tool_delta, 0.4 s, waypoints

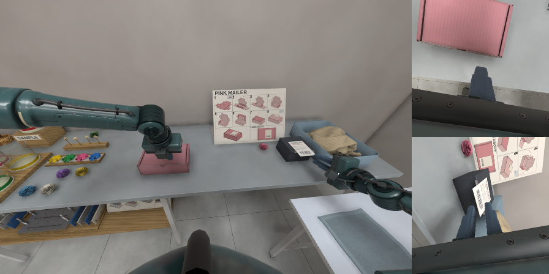R 456 416 385, -8 36 93, -4 -93 36, 18. L -133 369 358, -1 94 34, 100 0 4, 0. Base. Camera 523, 0 61 79, 100 0 0

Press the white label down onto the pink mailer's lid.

R490484536461502501500 L500500500 B500500500
